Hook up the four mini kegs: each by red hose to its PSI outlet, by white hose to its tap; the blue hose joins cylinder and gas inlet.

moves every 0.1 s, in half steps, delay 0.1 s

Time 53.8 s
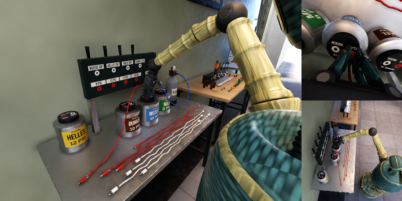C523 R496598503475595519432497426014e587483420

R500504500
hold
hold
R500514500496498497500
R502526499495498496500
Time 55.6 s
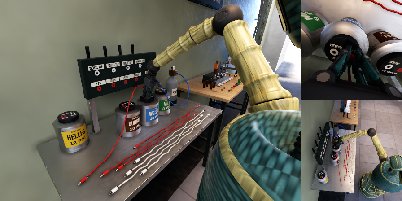C523 R496601503479596516433498426014e584485423

R500496500500500500500
hold
R499496498500500500518
hold
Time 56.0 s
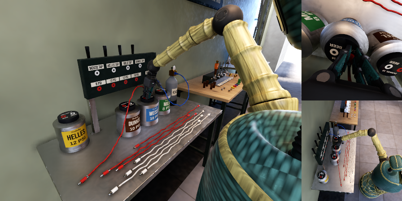C523 R496601503479596516433497426014e584485422

hold
hold
R502498499
R504490495
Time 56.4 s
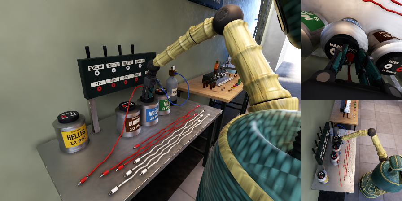C523 R496600503479596516433497426032e584485422

R510480490
R521464479498502501500e532478484
R533450468496504500500e545470478
R552442453486510499500
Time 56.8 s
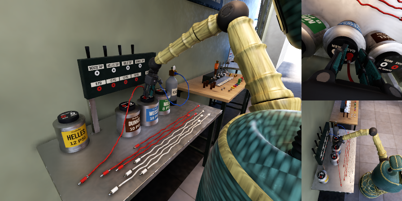C523 R499595500479596515432496427032e588482420

R562446438475516496500
R556460423468522495500
R539480414460526494500
R505502406458528494500
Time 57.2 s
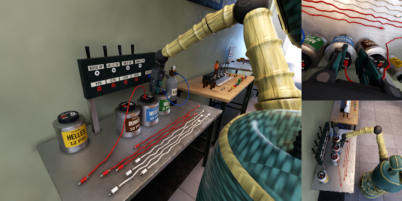C523 R510584486481598500423485438032e599475413

R471522402459530495500
R441536398461530496500
R430542397462528498500
R424544396465528499500e459522520
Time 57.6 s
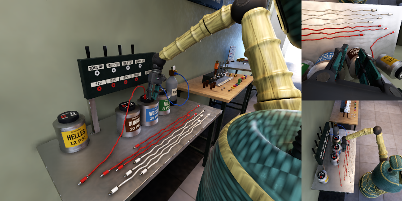C523 R503589465481595476412473462032e597475412

R422546397468528500500
R421546398471528502500
R421544398472526504500
R422544397472526504500
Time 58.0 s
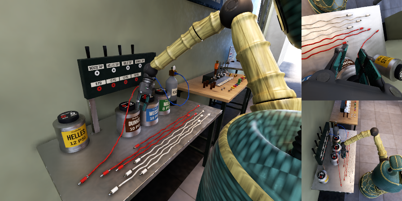C523 R486599444474588461407467488032e588478416

R422546397471526505500
R422546397471526505500
R422544397471526505500
R423544398468524504500
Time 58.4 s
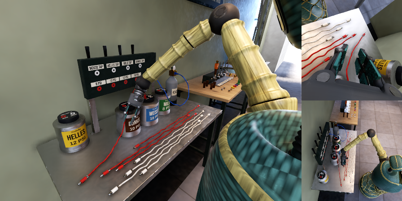C523 R470608422463578449407464512032e579484420

R423544398465524503500
R422544399463526502500
R422544397460526502500
R422544397456526499500
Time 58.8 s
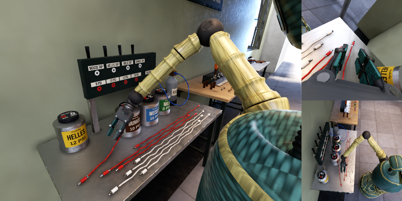C523 R453617401452563439412469537032e570497429

R423544398453526498500
R424546405452524497500
R428550412454518496523
R434560434463502495500
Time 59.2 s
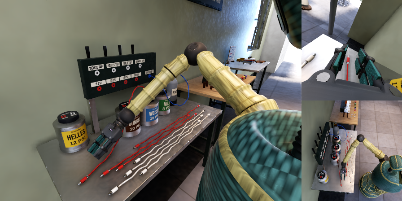C523 R436626380442543430420487559032e560520442

R444568460473488497500
R457574485483476498500
R473574501492472498500
R485556506497478499500
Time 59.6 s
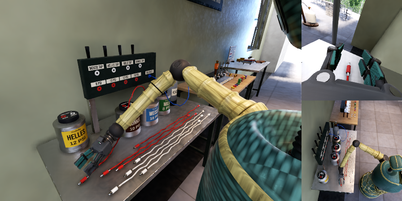C523 R426641374452531418413499550055e543541442

R492534502500490500500
R498516501
hold
hold
